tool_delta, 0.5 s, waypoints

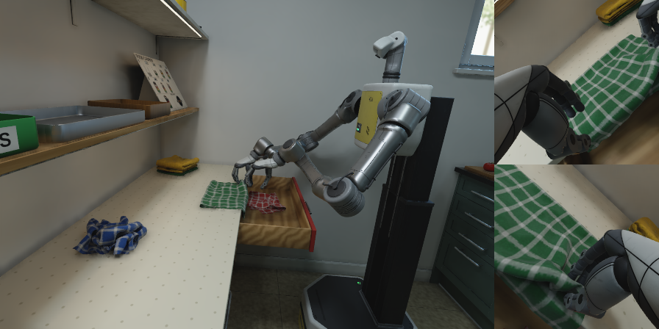R 0 484 1427, -3 100 -1, -99 -3 -13, 16, tips 16 33 134, 25 64 136, 6 66 135, -11 67 131. L 72 410 1176, -17 98 4, 96 18 -21, 35, tips 14 -25 134, 25 -76 136, 7 -76 135, -11 -77 131. Base. Camera 1313, 2 26 97, 100 -7 0

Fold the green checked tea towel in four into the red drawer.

R500500500500500500484t502508500i500488499m500490500r500490500 L500500500t500501501r500501500
